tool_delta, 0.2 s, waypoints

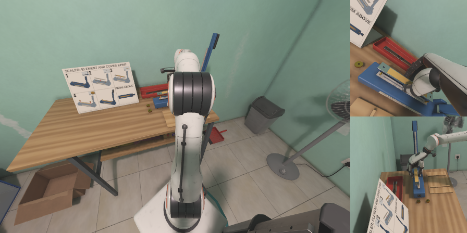R -17 458 772, 1 100 1, -31 0 95, 25, tips 19 47 179, 32 93 180, 5 93 180, -13 49 91, -29 50 83. Base. Camera 566, 0 69 73, 100 0 0

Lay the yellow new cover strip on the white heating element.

R498495502500499500485t500519494i499492498m501491497r500500499l501500501 B500500500
